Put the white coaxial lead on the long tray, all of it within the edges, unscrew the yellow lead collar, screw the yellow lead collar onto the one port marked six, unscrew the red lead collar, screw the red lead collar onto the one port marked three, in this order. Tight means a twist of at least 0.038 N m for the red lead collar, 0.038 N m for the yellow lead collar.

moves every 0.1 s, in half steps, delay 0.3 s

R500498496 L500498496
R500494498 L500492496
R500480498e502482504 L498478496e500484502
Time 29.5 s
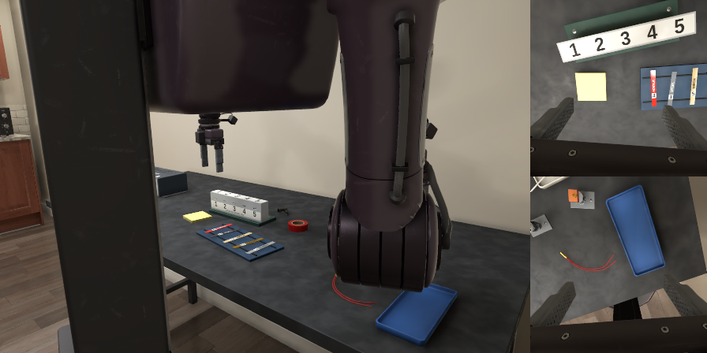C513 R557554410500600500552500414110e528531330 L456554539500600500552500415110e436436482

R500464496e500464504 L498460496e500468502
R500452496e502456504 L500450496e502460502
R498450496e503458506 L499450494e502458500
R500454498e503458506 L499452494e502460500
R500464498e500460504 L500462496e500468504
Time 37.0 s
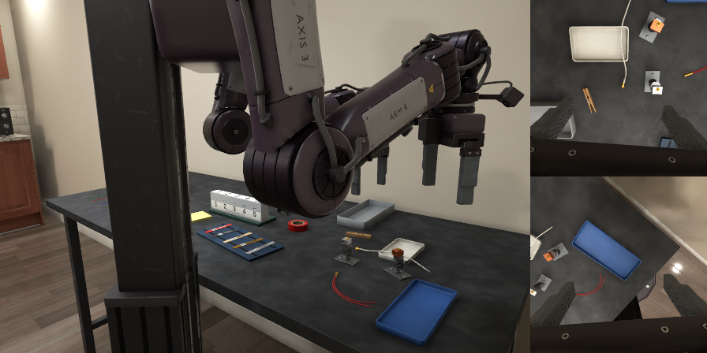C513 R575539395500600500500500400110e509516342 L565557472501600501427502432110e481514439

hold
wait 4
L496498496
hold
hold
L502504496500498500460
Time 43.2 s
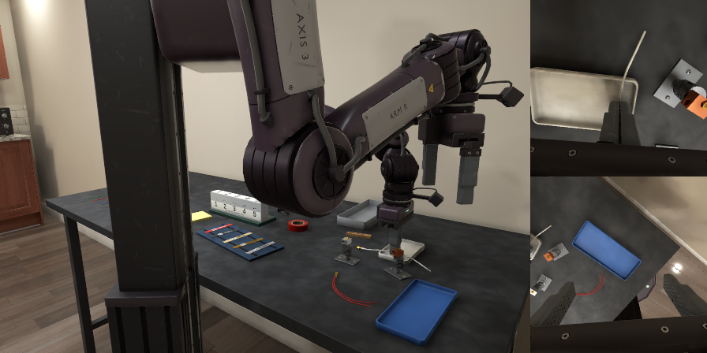C513 R575539395500600500500500400110e509516342 L580596461500600500436500423001e515500492

L498484500500498500500e530468519
L497444506500488502500e511468525
L495408511500478502500e495466533
L496396517500474500500
L494400521500470500500
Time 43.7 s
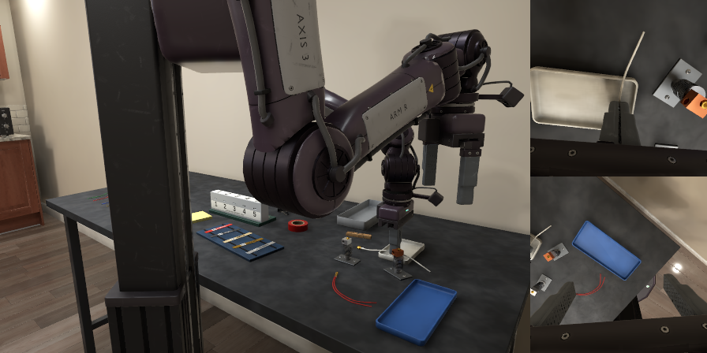C513 R575539395500600500500500400110e509516342 L580595461501600500437501423001e524491499

L493414529500466500500e493458531
L494432537500466500500e495450533
L495452545500464500500e493454529
L493472547498464502500e486466524
L493484549498464500500
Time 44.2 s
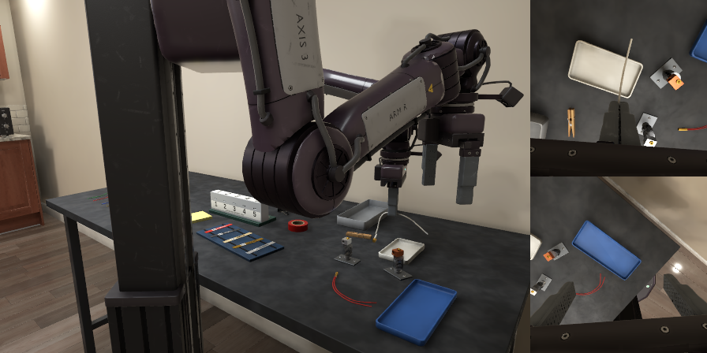C513 R575539395500600500500500400110e509516342 L579570467501600500459501409001e521480508

L491492551500464500500
L491494549502464500500
L491494549502466498500
L493494549502466496500
L493494549504464496500
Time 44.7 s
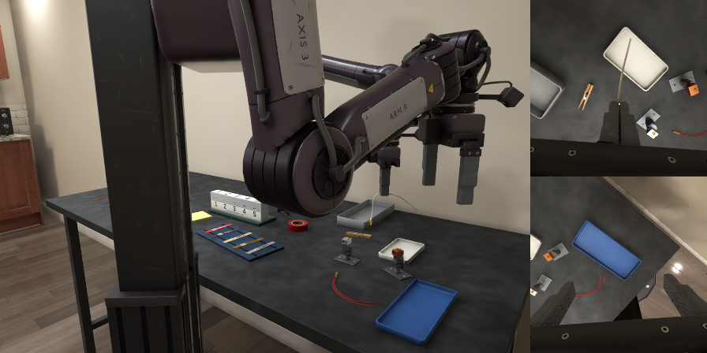C513 R575539396500600500500500400110e509516342 L577563480500600500493500400000e516470515

L493494547504464496500
L493494547504466496500
L491494549505466493500
L493494549507466493500
L493494549507466491500
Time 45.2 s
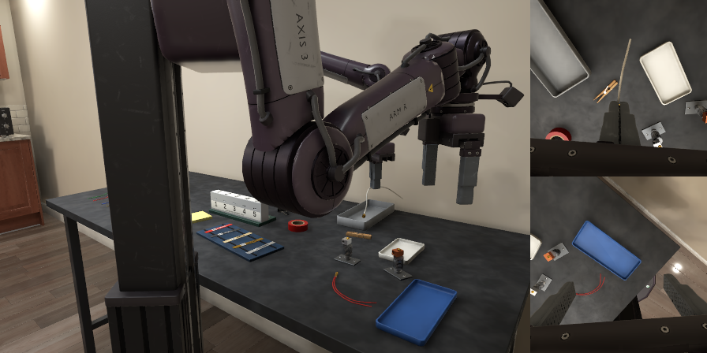C513 R575539396500600500500500400110e508516342 L576561494503600503527502404001e511464519

L495494549509466489500
L493494547511468489500
L493494547513470489500
L495494547515470488500
L493494547513470489500
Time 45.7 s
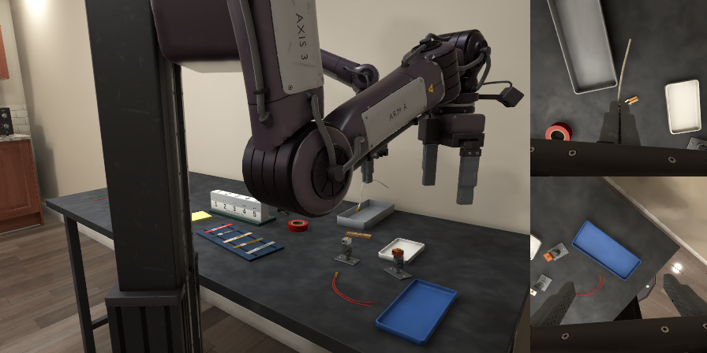C513 R575539395500600500500500400110e508516342 L574560509509599511557504418001e506456522

L493494547505470493500
L490494541496472498500
L492496525482480506500
L491498511473488511500
L492498503469492513500
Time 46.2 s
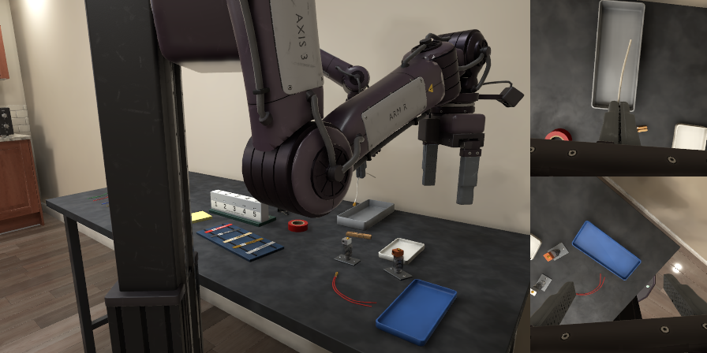C513 R575539395500600500500500400110e508516342 L573559523512596524579505439001e504451523

L494496501471494513500
L496498496483496508500
hold
hold
hold
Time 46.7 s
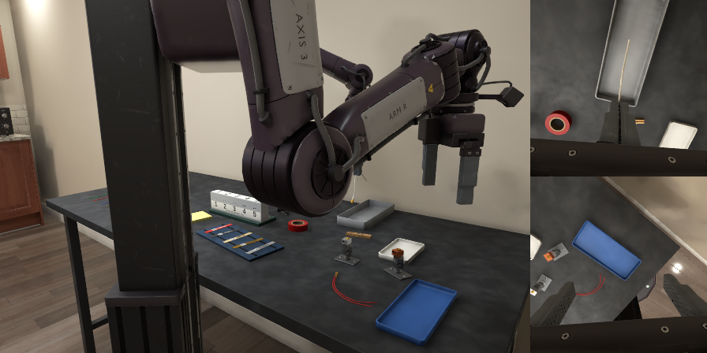C513 R575539396500600500500500400110e508516342 L572559527501600502586500449001e506455522

hold
hold
hold
hold
hold
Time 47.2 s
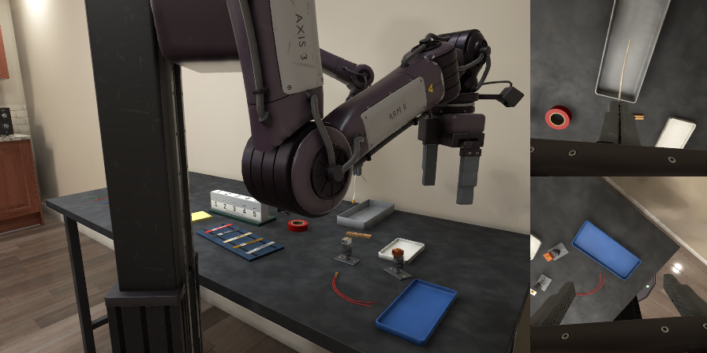C513 R575539395500600500500500400110e508516342 L571559526500600500586500450001e506455522

hold
hold
hold
hold
L503528510
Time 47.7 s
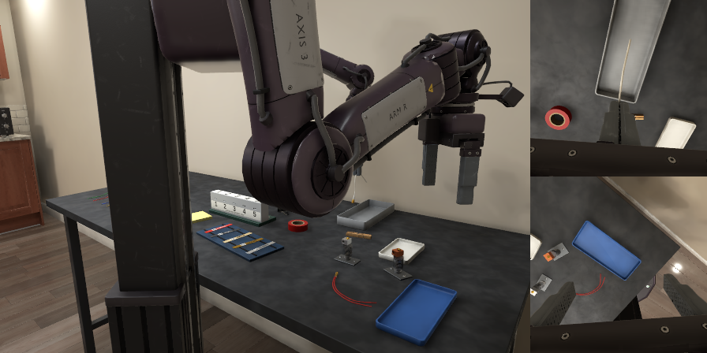C513 R575539395500600500500500400110e508516342 L572559527500600500586500450001e506455522

L508558519
L510570519
L512568519
L514564519
L516558520502500498500
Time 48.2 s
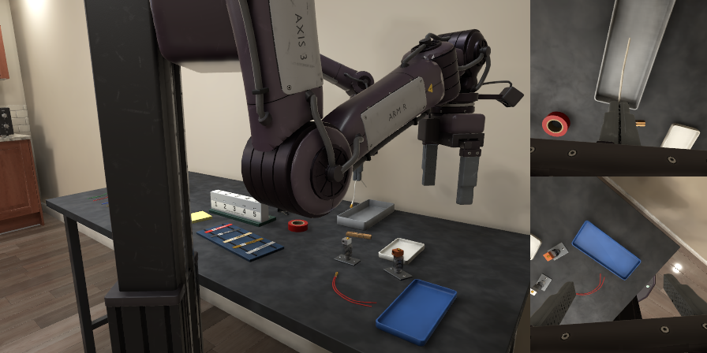C513 R575539395500600500500500400110e508516342 L572566529500600500587500450001e508461520

L519556524
L521552526
L516538518
L509522509
L505516506
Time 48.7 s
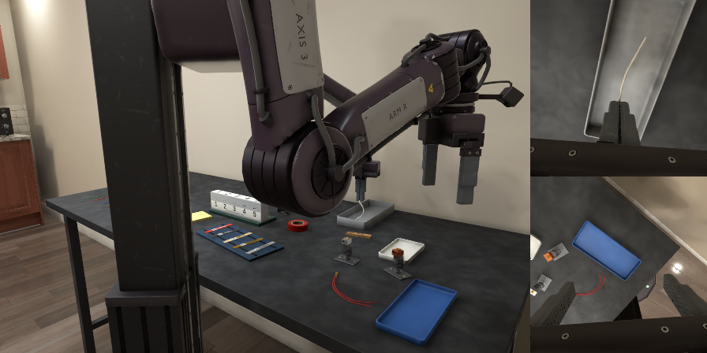C513 R575539395500600500500500400110e508516342 L577584535500600500587500450001e518475512

L502518504500500500500
L496526496498498502500e569510449
L502516504500500500500e578508438
L516500516506500495500e553506452
L509500509504500498500e522506476
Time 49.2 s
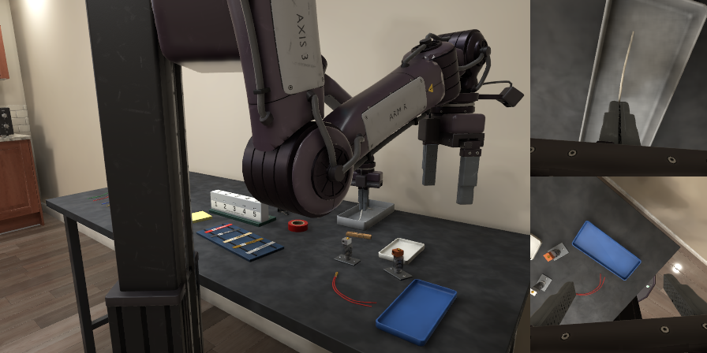C513 R575539395500600500500500400110e508516342 L580593539500600499587500450001e531481503

L496508502e503508490
L492510499e500506496
L490504497e498504498
Le500502498
hold
